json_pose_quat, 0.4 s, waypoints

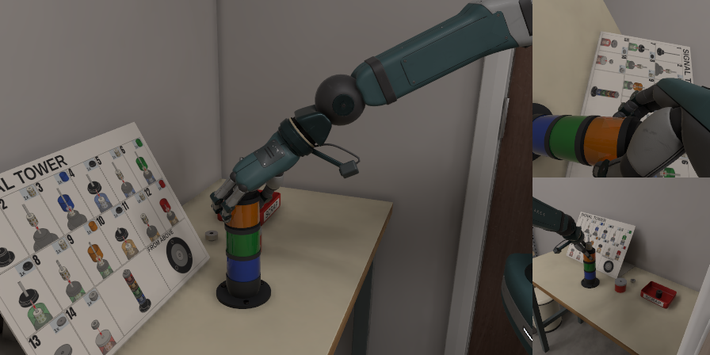R 613 47 165, 37 -40 -84, 74 67 0, 51, tips 15 12 124, 24 78 125, 6 78 126. Camera 483 840 506, 11 -93 -34, -99 -11 0
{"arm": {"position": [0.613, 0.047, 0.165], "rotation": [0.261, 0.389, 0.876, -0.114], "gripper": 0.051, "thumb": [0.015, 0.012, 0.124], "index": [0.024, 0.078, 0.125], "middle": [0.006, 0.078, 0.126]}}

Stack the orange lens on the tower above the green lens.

{"arm": {"position": [0.613, 0.048, 0.162], "gripper": 0.036, "thumb": [0.016, 0.025, 0.123], "index": [0.023, 0.072, 0.125], "middle": [0.006, 0.071, 0.124]}}
